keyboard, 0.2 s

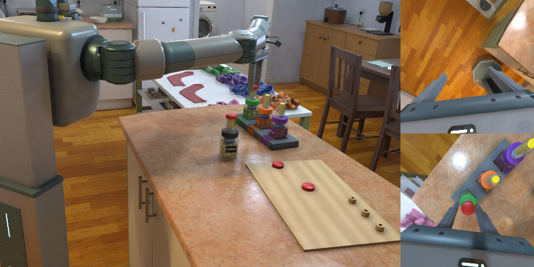R 256 498 1743, 0 100 -1, -53 0 -85, 53. L -560 363 1780, 0 100 0, 91 0 -41, 128. Base. Camera 668, 2 39 92, 100 -5 0

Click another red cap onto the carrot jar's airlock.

R> r2 s1 L> a1 s1
